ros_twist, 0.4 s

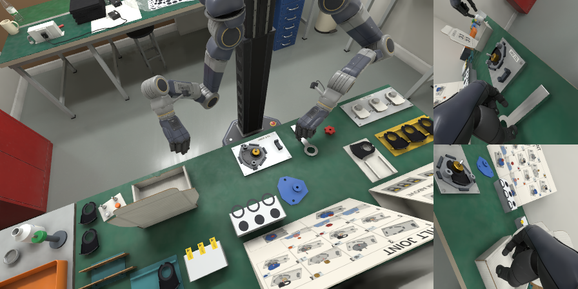R 301 -503 140, 14 -31 -94, 91 42 0, 10, tips 15 29 125, 15 64 125, 6 44 75, -10 40 66, -21 39 59. L 392 -2 40, 32 0 -95, -1 100 0, 23, tips 15 -20 124, 16 -73 126, 6 -43 74, -10 -40 66, -21 -39 60. Base. Camera 722 -434 778, -51 9 -85, 34 93 -11

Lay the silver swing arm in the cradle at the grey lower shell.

right_twist: {linear: {x: 0.000, y: 0.000, z: 0.000}, angular: {x: 0.00, y: 0.00, z: 0.00}}
right_gripper: {position: 0.010}
right_thumb: {thumb_x: 0.000, thumb_y: 0.000, thumb_z: 0.000}
right_index: {index_x: 0.000, index_y: 0.000, index_z: 0.000}
right_middle: {middle_x: 0.000, middle_y: 0.000, middle_z: 0.000}
right_ring: {ring_x: 0.000, ring_y: 0.000, ring_z: 0.000}
right_little: {little_x: 0.000, little_y: 0.000, little_z: 0.000}
left_twist: {linear: {x: 0.000, y: -0.003, z: -0.058}, angular: {x: 0.00, y: 0.00, z: 0.00}}
left_gripper: {position: 0.023}
left_thumb: {thumb_x: 0.000, thumb_y: 0.000, thumb_z: 0.000}
left_index: {index_x: 0.000, index_y: 0.000, index_z: 0.000}
left_middle: {middle_x: 0.000, middle_y: 0.000, middle_z: 0.000}
left_ring: {ring_x: 0.000, ring_y: 0.000, ring_z: 0.000}
left_little: {little_x: 0.000, little_y: 0.000, little_z: 0.000}
cmd_vel: {linear: {x: 0.000, y: 0.000}, angular: {z: 0.000}}
